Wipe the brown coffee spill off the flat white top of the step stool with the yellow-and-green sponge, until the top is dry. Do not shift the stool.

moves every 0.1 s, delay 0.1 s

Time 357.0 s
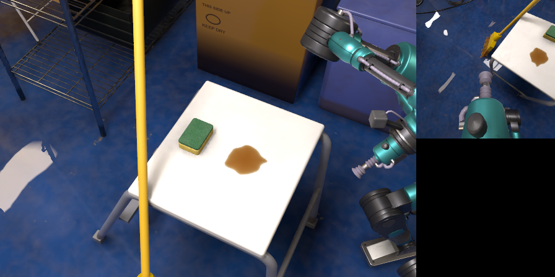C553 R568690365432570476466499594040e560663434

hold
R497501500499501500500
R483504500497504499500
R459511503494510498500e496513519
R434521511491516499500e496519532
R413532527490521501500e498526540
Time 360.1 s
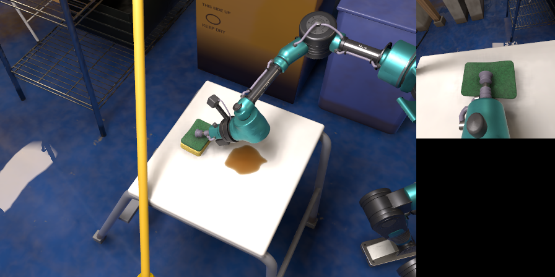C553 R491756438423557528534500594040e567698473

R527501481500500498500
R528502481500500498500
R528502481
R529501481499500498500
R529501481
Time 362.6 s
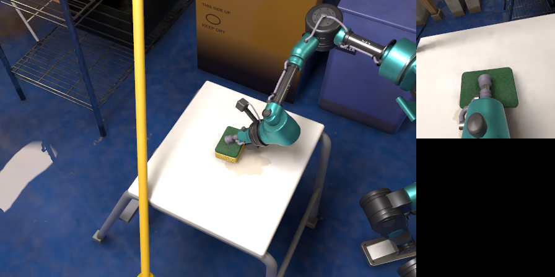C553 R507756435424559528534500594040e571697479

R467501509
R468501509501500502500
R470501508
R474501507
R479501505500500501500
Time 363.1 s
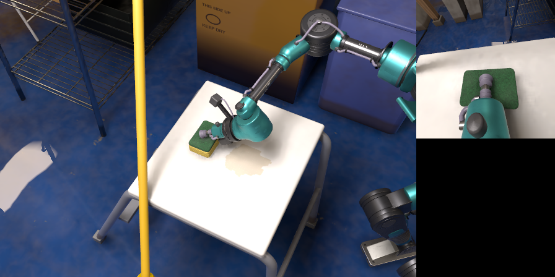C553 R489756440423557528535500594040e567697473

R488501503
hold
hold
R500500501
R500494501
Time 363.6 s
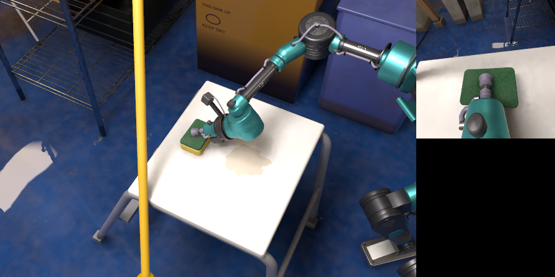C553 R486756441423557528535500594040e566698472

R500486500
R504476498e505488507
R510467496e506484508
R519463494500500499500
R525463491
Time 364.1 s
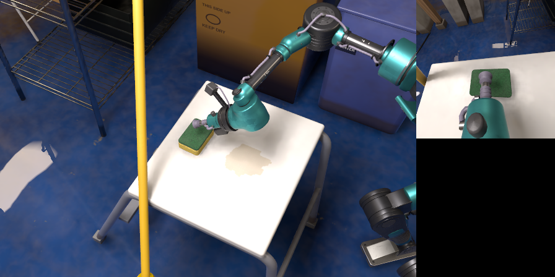C553 R490744439423557528534500594040e568693475

R530463489500500499500
R532465489500500498500
R528472490
R521480492499500499500
R511489496
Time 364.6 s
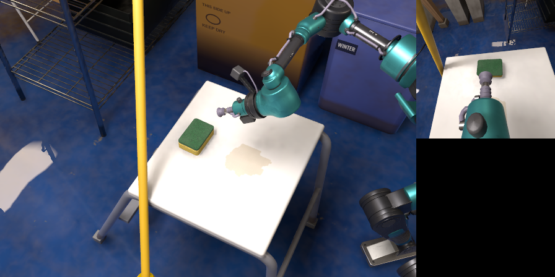C553 R505726434424559527534500594040e574687482

hold
hold
hold
hold
hold
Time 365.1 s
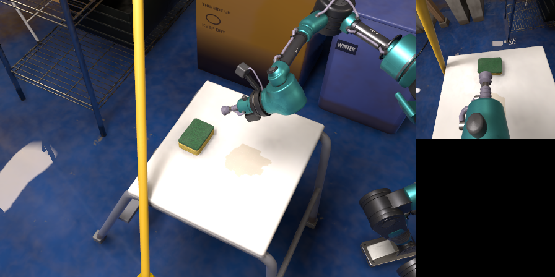C553 R507724433424559527534500594040e575687482

hold
hold
hold
hold
hold
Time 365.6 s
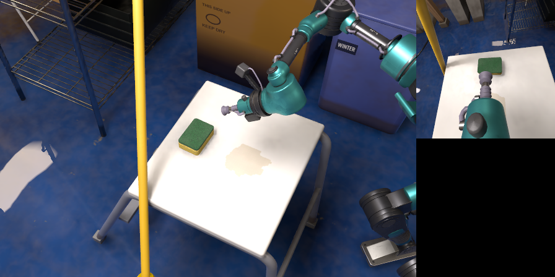C553 R507724433424559527534500594040e575687482

hold
hold
hold
hold
hold
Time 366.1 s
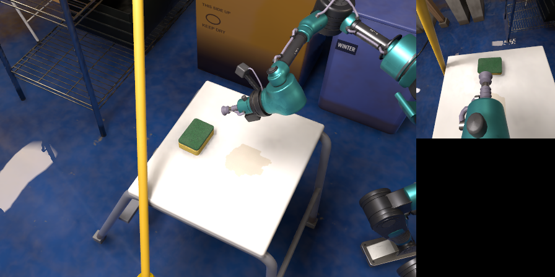C553 R507724433424559527534500594040e575687482

hold
hold
hold
hold
hold
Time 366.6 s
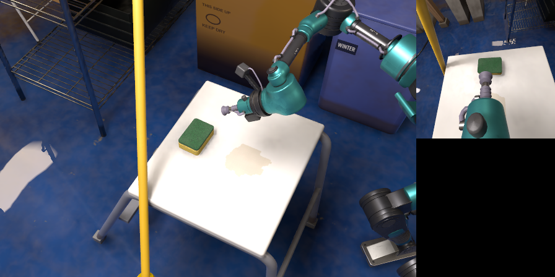C553 R507724433424559527534500594040e575687482

hold
hold
hold
hold
hold
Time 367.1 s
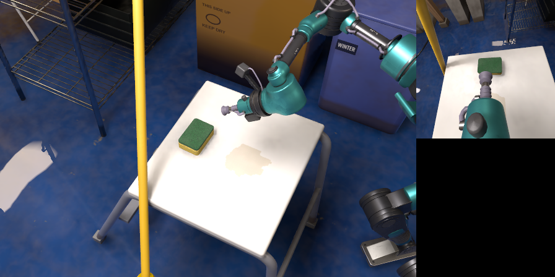C553 R507724433424559527534500594040e575687482

hold
hold
hold
hold
hold
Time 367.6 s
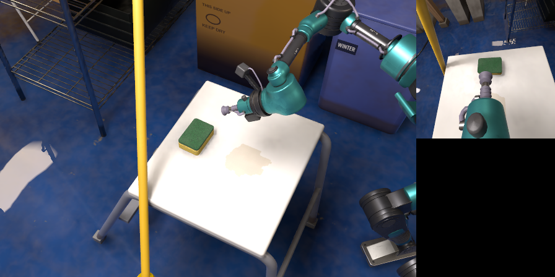C553 R507724433424559527534500594040e575687482

hold
hold
hold
hold
hold
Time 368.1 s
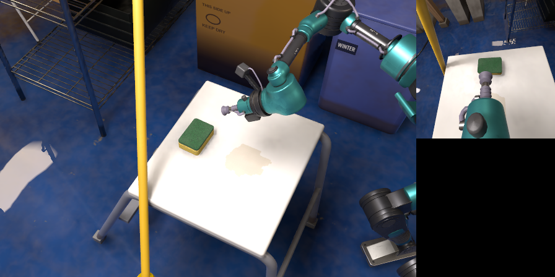C553 R507724433424559527534500594040e575687482

hold
hold
hold
hold
hold
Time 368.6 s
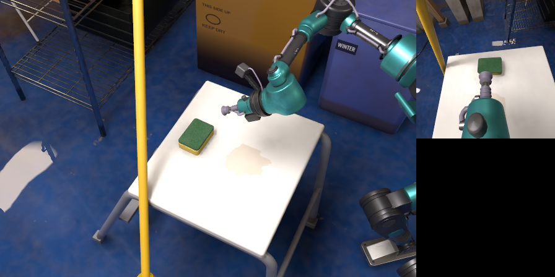C553 R507724433424559527534500594040e575687482

hold
hold
hold
hold
hold
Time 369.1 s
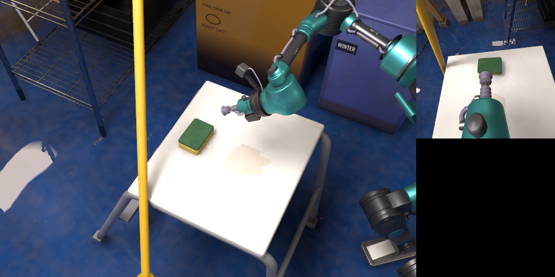C553 R507724433424559527534500594040e575687482

hold
hold
hold
hold
hold
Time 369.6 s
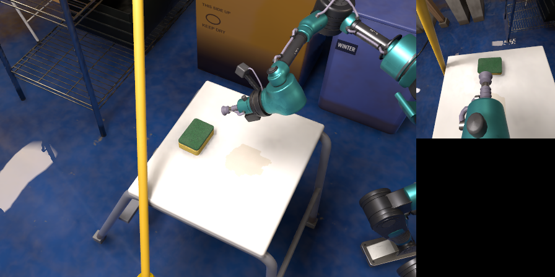C553 R507724433424559527534500594040e575687482

hold
hold
hold
hold
hold
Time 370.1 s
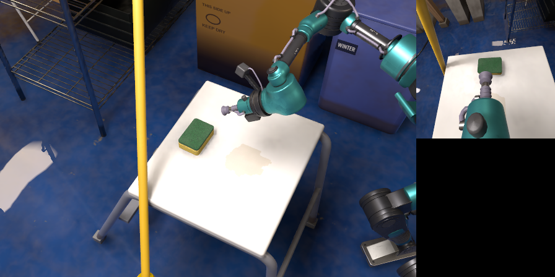C553 R507724433424559527534500594040e575687482

hold
hold
hold
hold
hold
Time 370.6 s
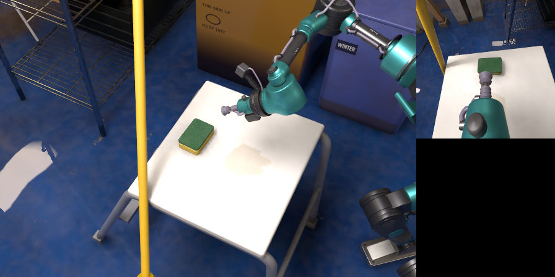C553 R507724433424559527534500594040e575687482

hold
hold
hold
hold
hold
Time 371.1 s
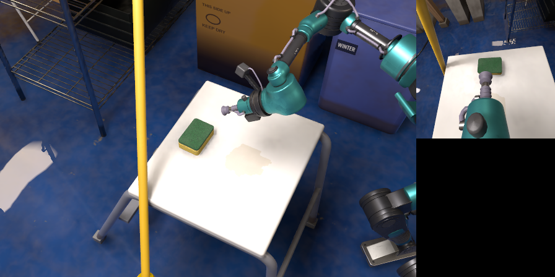C553 R507724433424559527534500594040e575687482

hold
hold
hold
hold
hold
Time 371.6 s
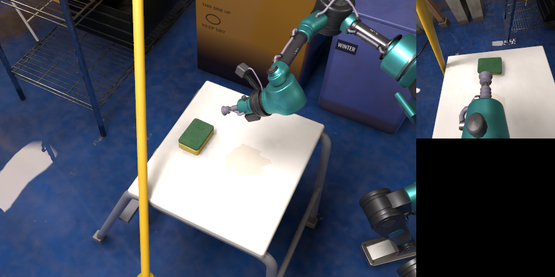C553 R507724433424559527534500594040e575687482

hold
hold
hold
hold
hold
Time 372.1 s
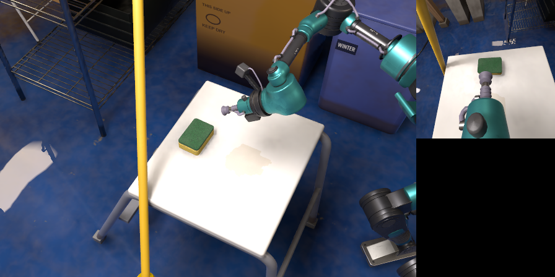C553 R507724433424559527534500594040e575687482

hold
hold
hold
hold
hold
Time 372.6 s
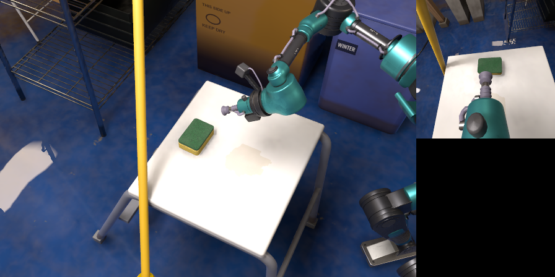C553 R507724433424559527534500594040e575687482

hold
hold
hold
hold
hold
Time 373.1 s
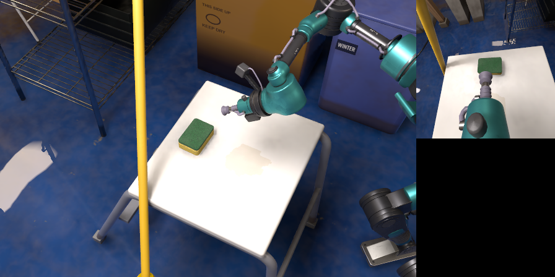C553 R507724433424559527534500594040e575687482

hold
hold
hold
hold
hold
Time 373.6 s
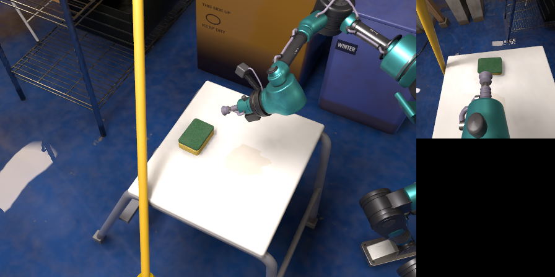C553 R507724433424559527534500594040e575687482

hold
hold
hold
hold
hold
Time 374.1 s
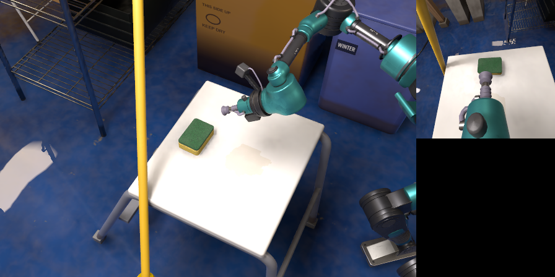C553 R507724433424559527534500594040e575687482

hold
hold
hold
hold
hold
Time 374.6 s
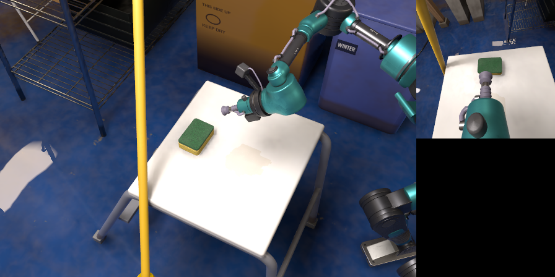C553 R507724433424559527534500594040e575687482

hold
hold
hold
hold
hold
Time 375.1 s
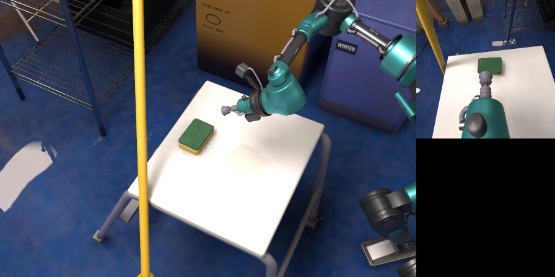C553 R507724433424559527534500594040e575687482

hold
hold
hold
hold
hold
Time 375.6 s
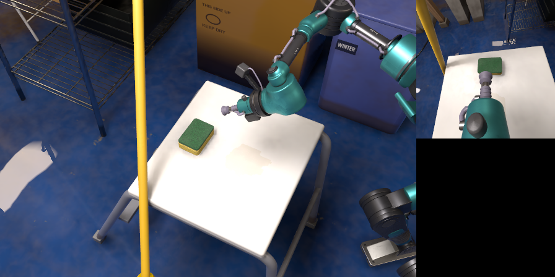C553 R507724433424559527534500594040e575687482

hold
hold
hold
hold
hold
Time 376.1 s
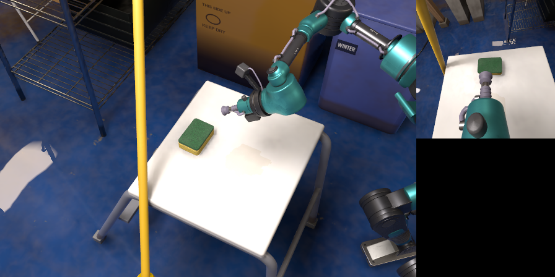C553 R507724433424559527534500594040e575687482

hold
hold
hold
hold
hold
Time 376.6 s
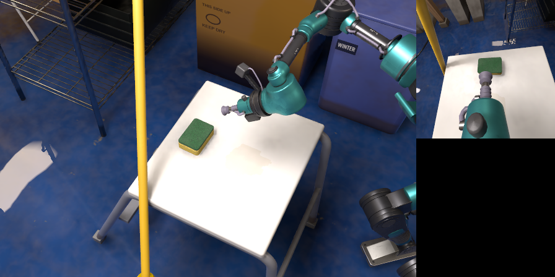C553 R507724433424559527534500594040e575687482

hold
hold
hold
hold
hold
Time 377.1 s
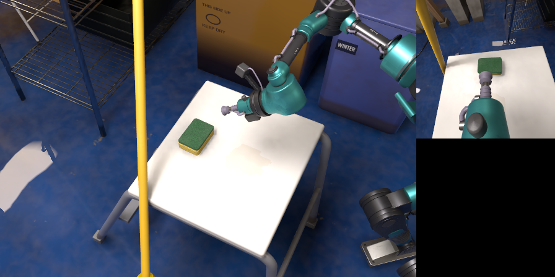C553 R507724433424559527534500594040e575687482

hold
hold
hold
hold
hold
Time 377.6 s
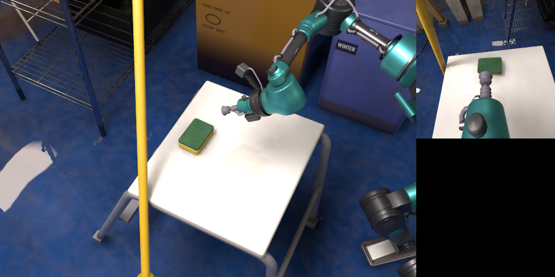C553 R507724433424559527534500594040e575687482

hold
hold
hold
hold
hold
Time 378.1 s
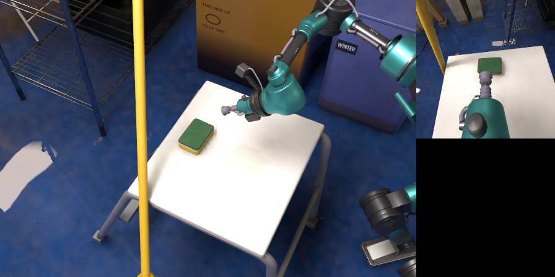C553 R507724433424559527534500594040e575687482

hold
hold
hold
hold
hold
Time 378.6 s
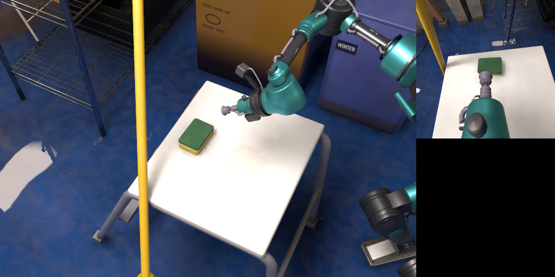C553 R507724433424559527534500594040e575687482

hold
hold
hold
hold
hold
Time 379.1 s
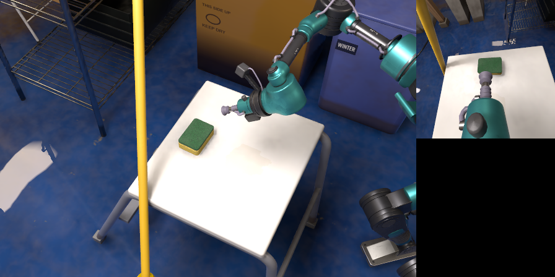C553 R507724433424559527534500594040e575687482

hold
hold
hold
hold
hold
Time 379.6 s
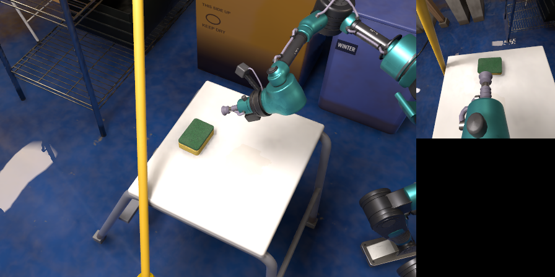C553 R507724433424559527534500594040e575687482

hold
hold
hold
hold
hold
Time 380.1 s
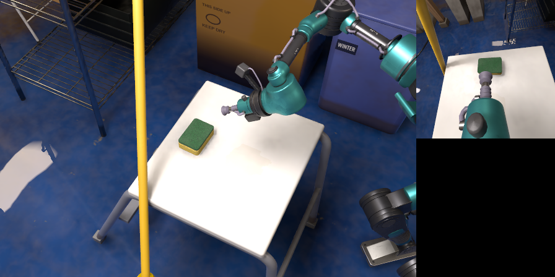C553 R507724433424559527534500594040e575687482

hold
hold
hold
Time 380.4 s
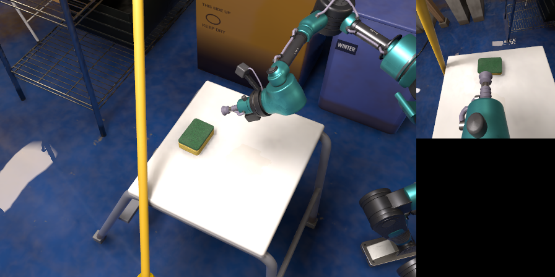C553 R507724433424559527534500594040e575687482

hold
hold
hold
hold
hold
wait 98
done
